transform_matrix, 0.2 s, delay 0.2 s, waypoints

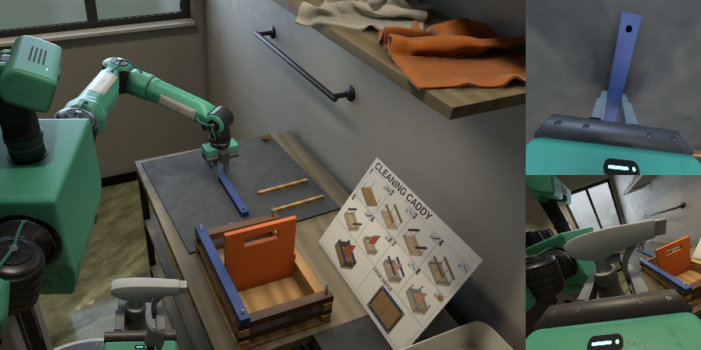R 310 -320 313, -12 99 -1, 98 12 -17, 51. L 444 494 22, 0 0 -100, 94 34 0, 23. Base. Camera 462 -944 1018, 7 82 -57, 100 -7 3
right matrix: 0.165 0.979 -0.119 0.310 0.028 0.116 0.993 -0.320 0.986 -0.167 -0.008 0.313; gripper: 0.051
left matrix: -0.337 0.941 0.002 0.444 0.941 0.337 -0.001 0.494 -0.001 0.001 -1.000 0.022; gripper: 0.023
base: 0.000 0.000 0.000

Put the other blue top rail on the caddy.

right matrix: 0.165 0.979 -0.119 0.311 0.027 0.116 0.993 -0.320 0.986 -0.167 -0.008 0.313; gripper: 0.046
left matrix: -0.323 0.946 -0.001 0.444 0.946 0.323 0.002 0.494 0.002 -0.001 -1.000 0.064; gripper: 0.001
